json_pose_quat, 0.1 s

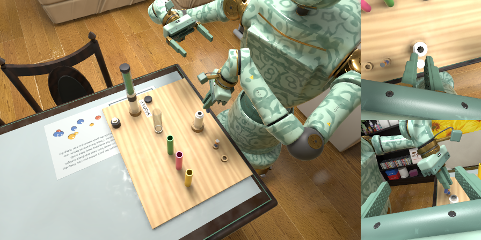R 398 -198 1028, 6 99 -10, 100 -6 -4, 110. L 471 -61 895, 26 -23 -94, -65 -76 0, 13. Base. Camera 891 237 1568, -38 -39 -84, -74 68 2
{"right": {"position": [0.398, -0.198, 1.028], "rotation": [0.469, -0.551, -0.499, -0.477], "gripper": 0.110}, "left": {"position": [0.471, -0.061, 0.895], "rotation": [0.061, 0.923, -0.343, 0.164], "gripper": 0.013}, "base": [0.000, 0.000, 0.000]}

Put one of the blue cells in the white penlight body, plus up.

{"left": {"position": [0.475, -0.065, 0.892], "gripper": 0.010}}
